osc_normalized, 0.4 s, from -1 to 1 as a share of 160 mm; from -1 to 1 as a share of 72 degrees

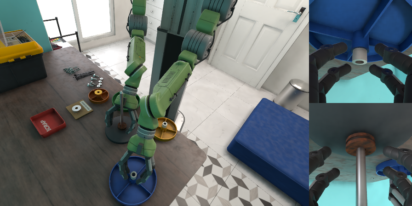R 565 -19 46, 63 6 -78, -10 99 0, 74, tips 19 -50 146, 18 40 142, -18 44 145, -18 -42 144. L 718 134 49, 58 7 -81, -12 99 0, 39, tips 18 28 146, 18 -27 146, -18 -22 145, -18 22 145. Base. Camera 932 227 632, -69 -21 -69, -40 91 12

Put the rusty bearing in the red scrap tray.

[-0.003, 0.001, 0.002, 0.000, 0.000, 0.000, 0.19, 0.000, 0.075, -0.073, 0.000, -0.035, -0.042, 0.000, -0.053, -0.065, 0.000, 0.045, -0.059, -0.256, -0.069, 0.255, 0.055, 0.026, -0.092, 0.55, 0.000, -0.036, -0.001, 0.000, 0.040, 0.000, 0.000, 0.036, 0.003, 0.000, -0.034, 0.004, 0.000, 0.000, 0.000]
